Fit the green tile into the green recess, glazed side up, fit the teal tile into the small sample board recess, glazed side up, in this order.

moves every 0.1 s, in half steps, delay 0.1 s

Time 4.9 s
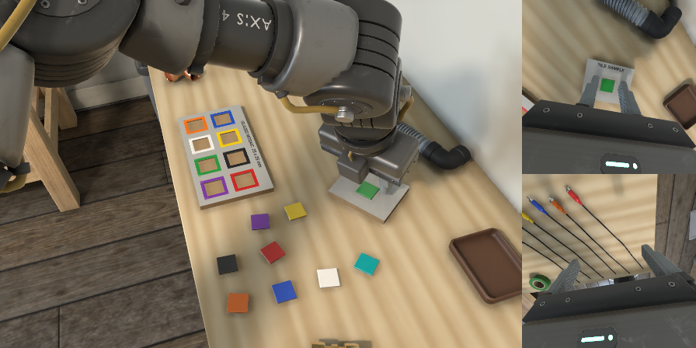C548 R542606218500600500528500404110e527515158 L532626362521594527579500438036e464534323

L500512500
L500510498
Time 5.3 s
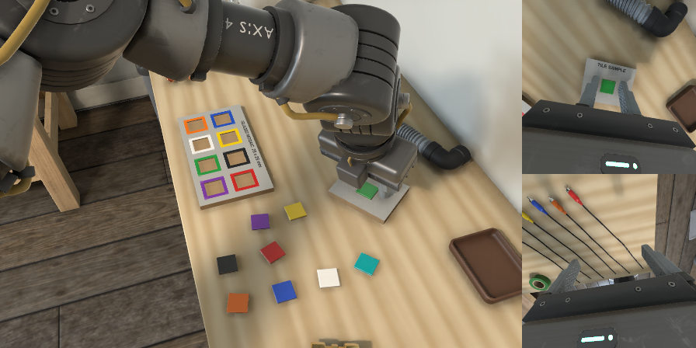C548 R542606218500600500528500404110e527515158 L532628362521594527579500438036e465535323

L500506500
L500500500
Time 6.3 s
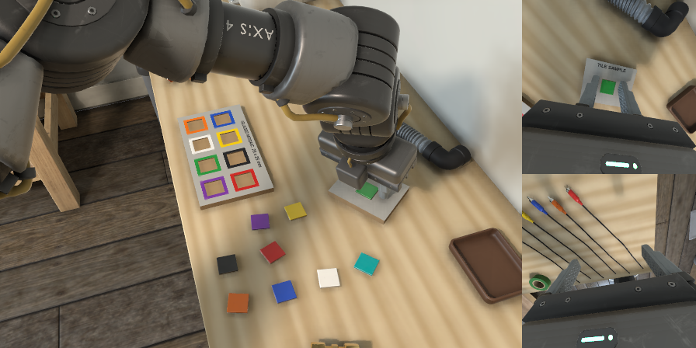C548 R542606218500600500528500404110e527515158 L532628362521594527579500438030e465535323

L500498500
hold
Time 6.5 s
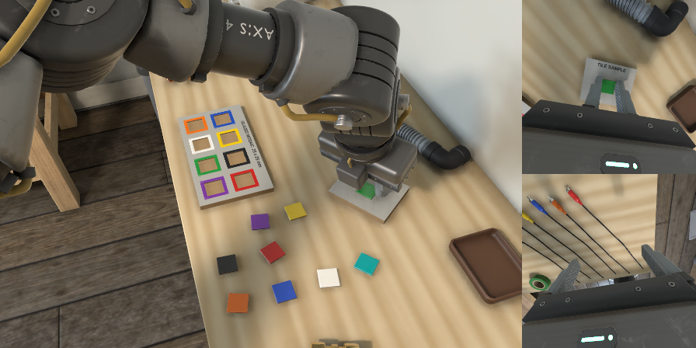C548 R542606218500600500528500404110e527515158 L532628361521594527579500438024e465535323

hold
hold
L498488500
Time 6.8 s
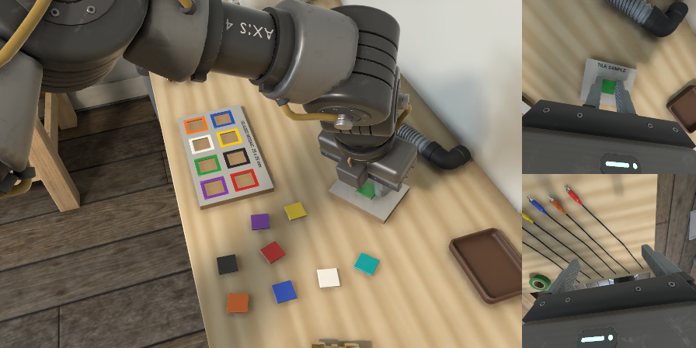C548 R542606218500600500528500404110e527515158 L532628362521594527579500438024e465535323

L496476500500502500500
L478462502500512500500
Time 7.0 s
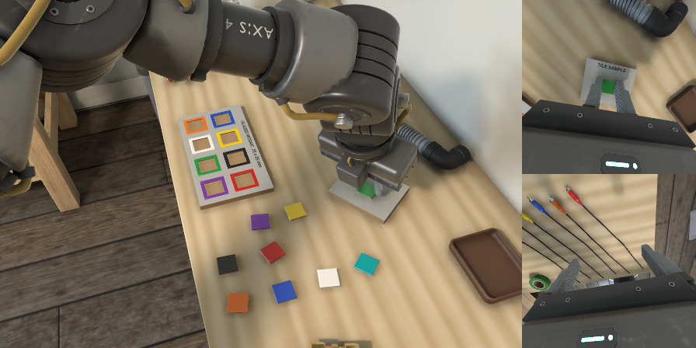C548 R542606218500600500528500404110e527515158 L532626362521594527578500438024e464533323

L457458509500520500500
L435466516500524500500
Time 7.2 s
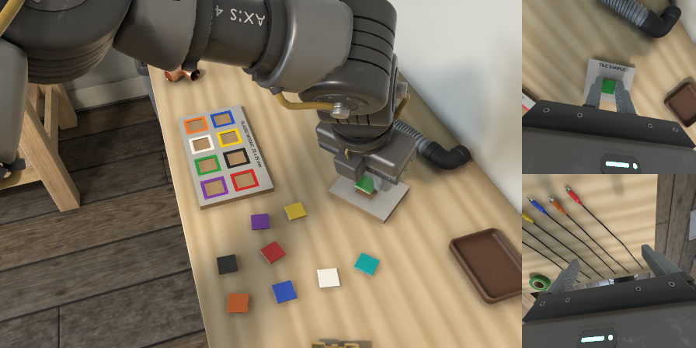C548 R542606217500600500528500404110e527515158 L529622362523594526575500434024e458530324

L418478520500526500500
L410488522500526500500
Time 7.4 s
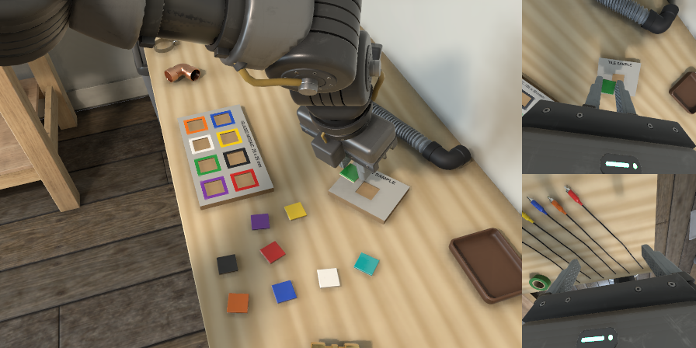C548 R542606217500600500528500404110e527515158 L522619364525594524568500427024e447529328

L412496520500524502500
L412498520500524502500
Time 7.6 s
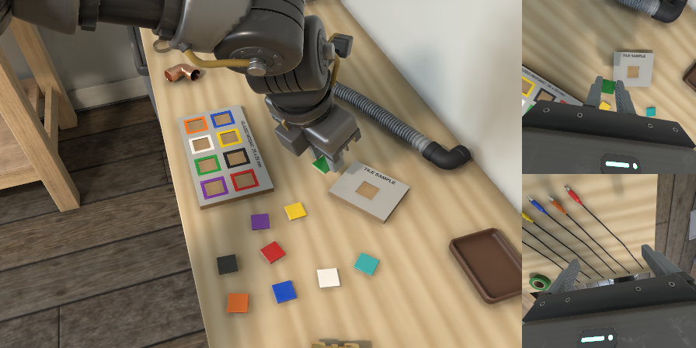C548 R542606218500600500528500404110e527515158 L510618367528594521559500420024e437529330

L410500520500526500500
L410500520500526500500
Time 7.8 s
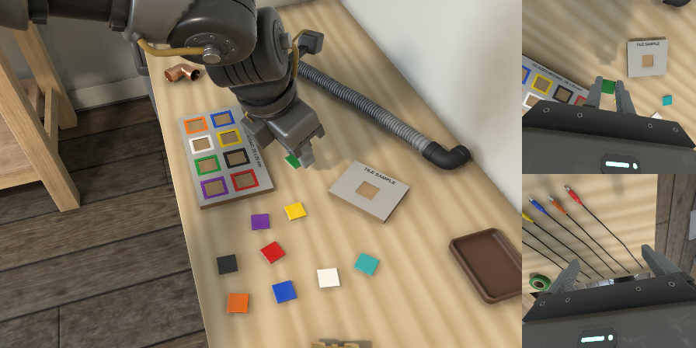C548 R542606217500600500528500404110e527515158 L500618369530594518551500414024e426531332

L410502520500524502500
L410504520500524502500e422518501
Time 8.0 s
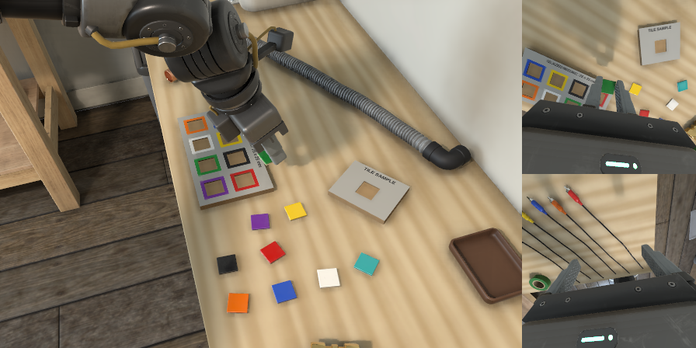C548 R542606218500600500528500404110e527515158 L491618372531594515543500410024e416534333

L414508520500524502500e430516497
L429514517500520500500e446516496
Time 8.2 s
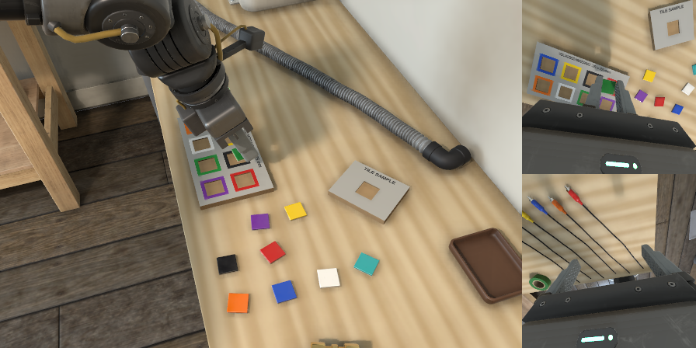C548 R542606218500600500528500404110e527515158 L482619374533594512534500406024e408536333

L445522512500514500500
L469524508
